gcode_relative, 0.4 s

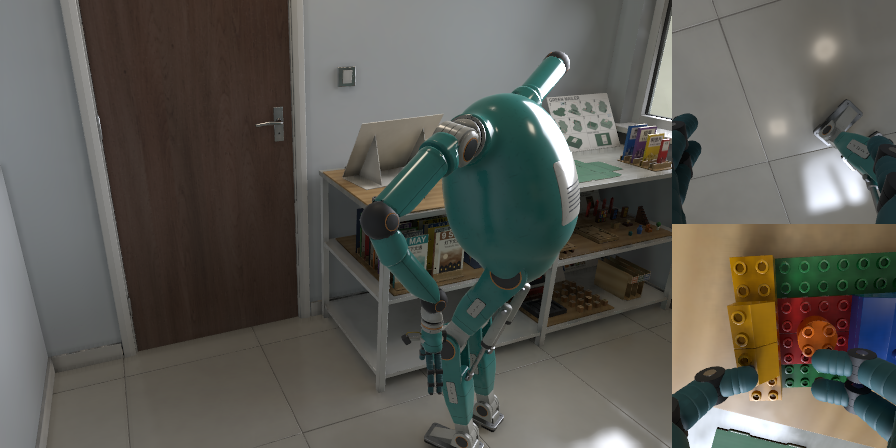R 207 -607 837, -2 0 -100, 98 -18 -2, 36, tips 0 -27 131, 12 27 131, -12 27 131. L -9 396 521, 0 -1 -100, 67 -75 1, 126, tips 0 75 145, 12 -74 147, -12 -74 147. Base. Camera -546 1545 1480, 56 -74 -38, -80 -60 0

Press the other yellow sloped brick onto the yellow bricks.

T1 G91 G1 X-0.1 Y-0.1 Z19.9 A0.0 B0.0 C0.0 S38.3
T1 M100 (thumb) 0.0 0.2 -4.3
M100 (base) 0.2 -0.2 0.0
